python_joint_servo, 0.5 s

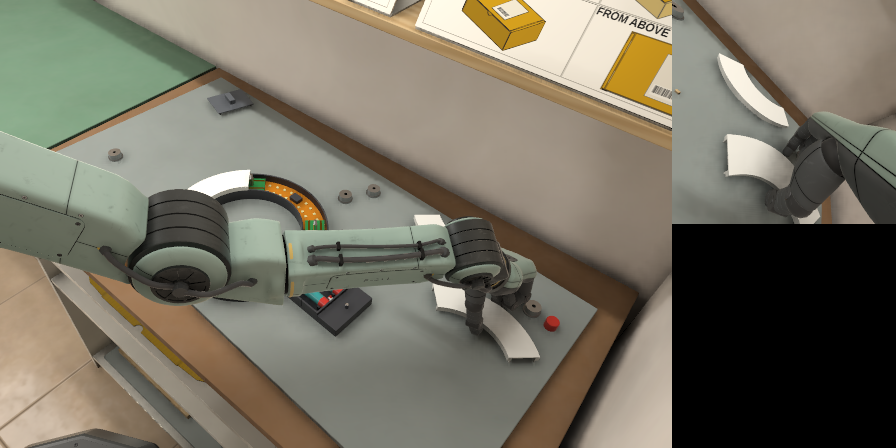R joints 36 47 39 18 -52 -48, 735 -414 791, 0 -19 -98, 100 2 0, 38, tips 19 17 149, 20 96 150, 8 52 89, -13 48 80. Torso joints 615. Base. Camera 168 -549 1510, 53 45 -72, 68 -73 5
arm.servo_j([0.634, 0.821, 0.685, 0.312, -0.904, -0.831])
arm.gripper.move(0.038)
arm.move_thumb(0.019, 0.017, 0.149)
arm.move_index(0.020, 0.096, 0.150)
arm.move_middle(0.008, 0.052, 0.089)
arm.move_ring(-0.013, 0.048, 0.080)
torso.move(0.615)
base.move(0.000, 0.000, 0.000)

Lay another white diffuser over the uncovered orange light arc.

arm.servo_j([0.634, 0.820, 0.684, 0.313, -0.902, -0.832])
arm.gripper.move(0.030)
arm.move_thumb(0.020, 0.022, 0.148)
arm.move_index(0.020, 0.091, 0.150)
arm.move_ring(-0.013, 0.048, 0.079)
base.move(0.000, 0.000, -0.001)
